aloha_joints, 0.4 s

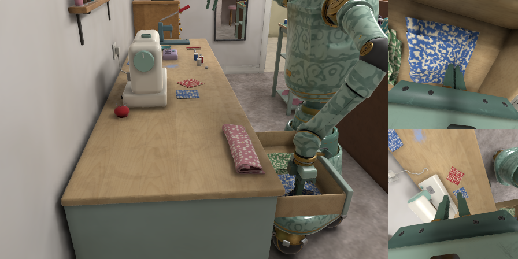R joints 117 65 -82 113 139 -125 17, 465 -319 512, 26 -2 -97, -94 24 -26, 20. L joints 48 78 -102 92 77 -34 37, 255 497 16, 0 -1 -100, 0 100 -1, 2. Torso joints 305. Base. Camera 664 1324 686, -6 -89 -46, -100 7 0
[0.831, 1.362, -1.789, 1.611, 1.340, -0.589, 0.639, 0.02, 2.036, 1.128, -1.426, 1.977, 2.423, -2.183, 0.295, 0.18, 0.305, 0.000, 0.000, 0.000]

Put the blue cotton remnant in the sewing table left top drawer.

[0.847, 1.402, -1.778, 1.655, 1.353, -0.620, 0.637, 0.03, 2.036, 1.127, -1.426, 1.977, 2.423, -2.183, 0.295, 0.18, 0.305, 0.000, 0.000, 0.000]
